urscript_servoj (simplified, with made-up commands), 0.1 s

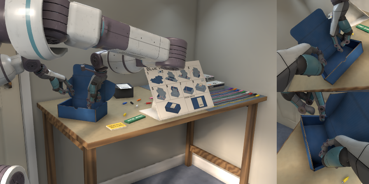R joints 80 49 -84 106 65 -69 25, 615 -175 77, -31 -21 -93, 77 51 -38, 0, tips 44 96 117, 43 132 151, 7 50 82. L joints 52 38 -56 120 28 -71 38, 612 26 115, 9 -4 -100, -88 46 -9, 0, tips 44 -95 117, 40 -136 150, 8 -50 80. Torso joints 539. Base. Camera -805 -580 557, 96 13 -26, 14 -99 1
right: servoj([1.3883, 0.8628, -1.4688, 1.8471, 1.1381, -1.2003, 0.4348])
right: rq_move(255)
right: set_thumb([0.044, 0.096, 0.117])
right: set_index([0.043, 0.132, 0.151])
right: set_middle([0.007, 0.050, 0.082])
left: servoj([0.9005, 0.6673, -0.9804, 2.0912, 0.4888, -1.2363, 0.6686])
left: rq_move(255)
left: set_thumb([0.044, -0.095, 0.117])
left: set_index([0.040, -0.136, 0.150])
left: set_middle([0.008, -0.050, 0.080])
set_torso([0.539])
set_base([0.000, 0.000, 0.0000])

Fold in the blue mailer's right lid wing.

right: servoj([1.4423, 0.8948, -1.4621, 1.8767, 1.1983, -1.2249, 0.3765])
right: set_index([0.040, 0.136, 0.150])
right: set_middle([0.007, 0.050, 0.080])
left: servoj([1.0000, 0.6290, -1.0206, 1.9994, 0.6753, -1.3123, 0.5286])
left: set_index([0.040, -0.137, 0.149])
set_base([0.000, 0.000, 0.0004])
